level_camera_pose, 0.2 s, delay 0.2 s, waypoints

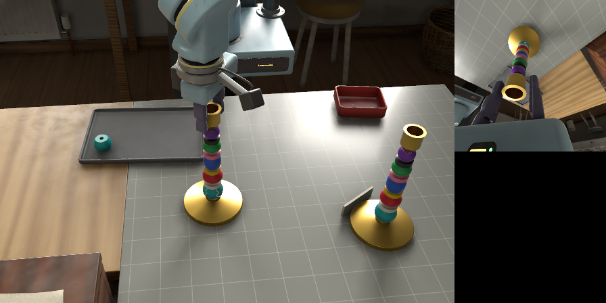R -35 446 561, 0 100 0, -46 0 -89, 44. Camera 656, 0 67 74, 100 0 0
R491612390500600500454500411044

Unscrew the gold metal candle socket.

R489611394500600500402500479044
